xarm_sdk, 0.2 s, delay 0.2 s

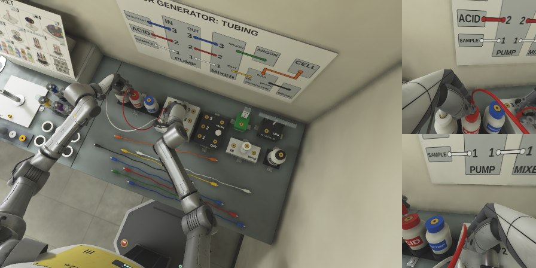R 677 123 97, 9 57 -82, 99 -13 2, 0, tips 16 38 135, 17 61 136, 7 48 68, -11 47 60. L 682 290 169, 11 -56 -82, -98 -18 -1, 0, tips 17 -39 135, 17 -62 136, 7 -49 68, -11 -47 60. Base. Camera 372 -164 1231, 22 8 -97, 35 -94 0
right.set_servo_cartesian([676.9, 122.7, 96.6, 178.5, -35.0, 83.3])
right.set_gripper_position(3)
right.move_thumb(16.5, 38.3, 134.7)
right.move_index(17.1, 61.4, 136.2)
right.move_middle(7.1, 48.4, 67.6)
right.move_ring(-10.9, 46.5, 60.1)
left.set_servo_cartesian([682.4, 290.2, 168.9, -179.1, -34.9, -80.0])
left.set_gripper_position(0)
left.move_thumb(16.6, -39.4, 135.0)
left.move_index(17.0, -62.3, 136.1)
left.move_middle(6.9, -48.6, 67.7)
left.move_ring(-10.8, -46.9, 60.2)
base.move(0.0, 0.0, 0.0)

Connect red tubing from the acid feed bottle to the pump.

right.set_servo_cartesian([676.8, 122.7, 96.6, 178.5, -35.0, 83.3])
right.set_gripper_position(0)
right.move_thumb(20.7, 50.1, 131.0)
right.move_index(18.9, 49.0, 131.9)
right.move_middle(7.1, 48.0, 68.0)
right.move_ring(-10.9, 46.6, 60.1)
left.set_servo_cartesian([682.9, 290.0, 166.5, -179.1, -34.9, -80.0])
left.move_thumb(17.6, -54.5, 130.1)
left.move_index(19.2, -48.5, 131.3)
left.move_middle(6.8, -48.2, 68.1)
left.move_ring(-10.8, -46.4, 60.1)
base.move(0.1, 0.2, 0.0)
